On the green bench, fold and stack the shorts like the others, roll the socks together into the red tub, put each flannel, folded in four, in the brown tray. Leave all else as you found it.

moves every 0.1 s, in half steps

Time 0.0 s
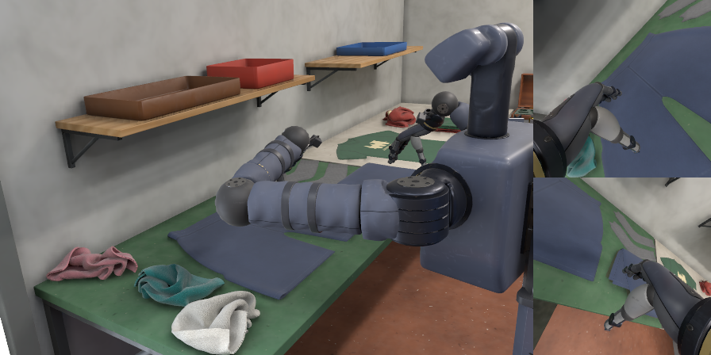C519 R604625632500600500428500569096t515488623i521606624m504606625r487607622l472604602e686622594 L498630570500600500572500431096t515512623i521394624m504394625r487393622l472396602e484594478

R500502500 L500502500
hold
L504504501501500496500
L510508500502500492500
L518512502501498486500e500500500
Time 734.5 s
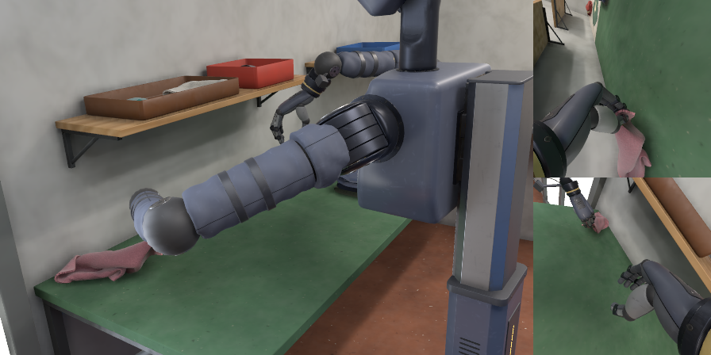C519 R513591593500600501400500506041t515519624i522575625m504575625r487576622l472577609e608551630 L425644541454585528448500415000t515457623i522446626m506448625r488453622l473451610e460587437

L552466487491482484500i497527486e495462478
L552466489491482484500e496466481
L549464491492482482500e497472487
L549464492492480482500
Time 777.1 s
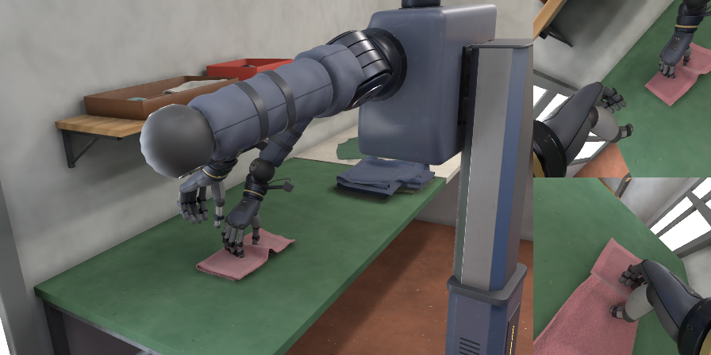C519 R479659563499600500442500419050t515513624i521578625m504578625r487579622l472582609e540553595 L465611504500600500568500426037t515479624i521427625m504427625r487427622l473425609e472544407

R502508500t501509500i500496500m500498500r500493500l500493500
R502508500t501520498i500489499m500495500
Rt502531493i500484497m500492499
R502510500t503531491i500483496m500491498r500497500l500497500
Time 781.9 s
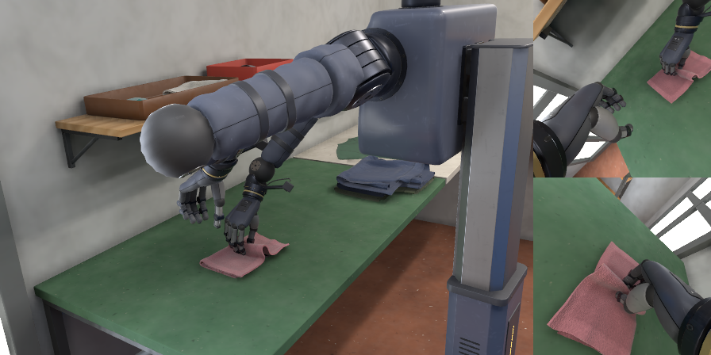C519 R479659563499600500442500418004t515542621i515563625m504561625r487557622l473558609e544557598 L465611504500600500568500426037t515479624i521427625m504427625r487427622l473425609e472544407

Rt505533480e520520513
Rr500498500e522520513
Rt505534480l500499500e522522511
Re523524509
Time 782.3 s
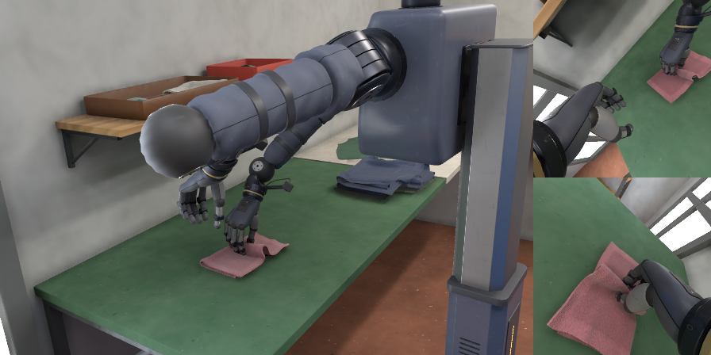C519 R479659563499600500442500419004t516542621i516563625m504561625r487556622l473557609e549562600 L465611504500600500568500426037t515479624i521427625m504427625r487427622l473425609e472544407

Ri504474489m501487494e523526507
Re523528505
Ri503473489e524530503
Rt504534479e524532501
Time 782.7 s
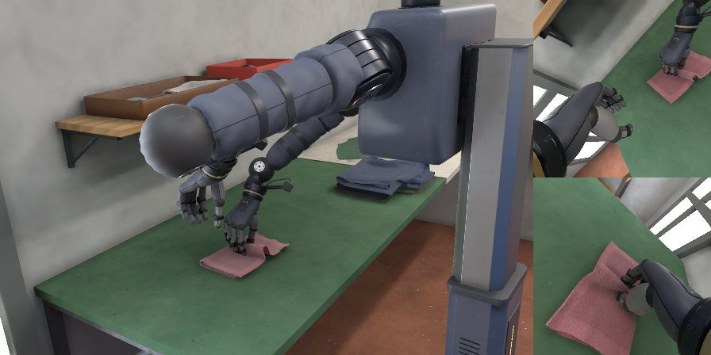C519 R479659563499600500442500419004t518542622i521563626m504561625r487556622l473557609e554569601 L465611504500600500568500426037t515479624i521427625m504427625r487427622l473425609e472544407

Re525534497
Re526536495
Rl500499500e526538492
Rt502535479e525538487
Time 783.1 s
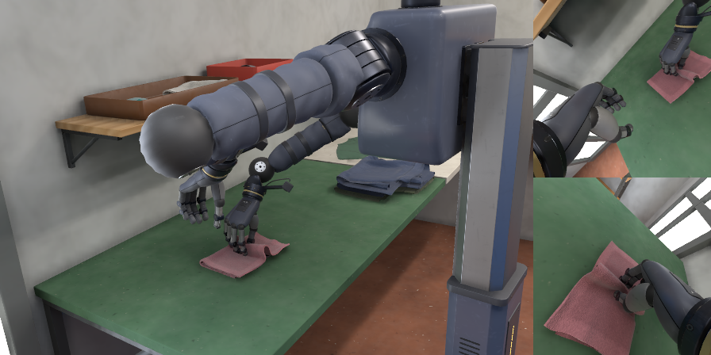C519 R478659563499600500442499419004t519542622i523563626m504560625r487556622l473556609e559577599 L465611504500600500568500426037t515479624i521427625m504427625r487427622l473425609e472544407

Re524538483
Re523540481
Rm500486494r500498499e522540476
R504508501e519532480
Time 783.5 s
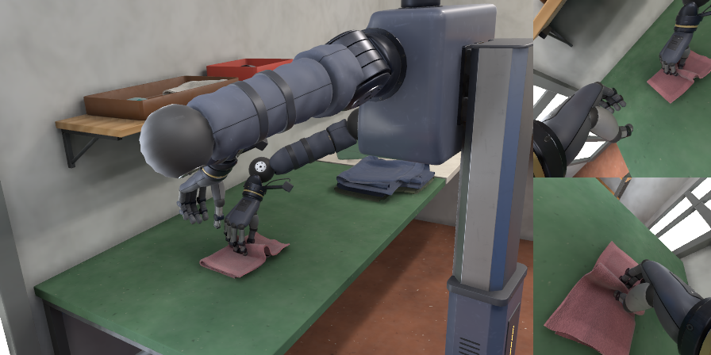C519 R479659563499600500442499419004t520542622i523563626m504560625r487555622l473556609e563585595 L465611504500600500568500426037t515479624i521427625m504427625r487427622l473425609e472544407

R502496500e514514493
R500482500500502498500
R498470500i497472488
R498464498m502487494
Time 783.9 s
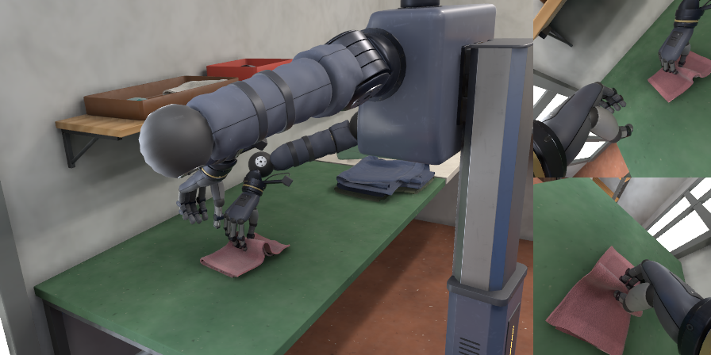C519 R479655563500600500441500419004t520542622i522563626m503559625r487554621l473556609e565587594 L465611504500600500568500426037t515479624i521427625m504427625r487427622l473425609e472544407

R500464500500502498500t502535478l500499500
R500462500500504498500
R498460500500504500500r500499500
R500460502500506500500
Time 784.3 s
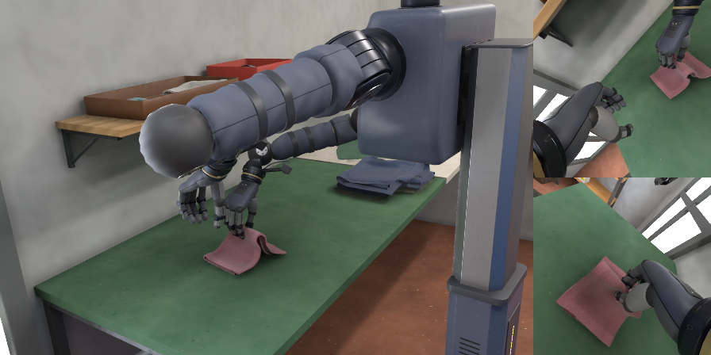C519 R479647562500600500439500420003t518543622i518563626m504559625r487554621l473555609e566584598 L465611504500600500568500426037t515479624i521427625m504427625r487427622l473425609e472544407

R500456502500506500500
R500454500500506500500
R502452502500506500500
R502450502500508500500
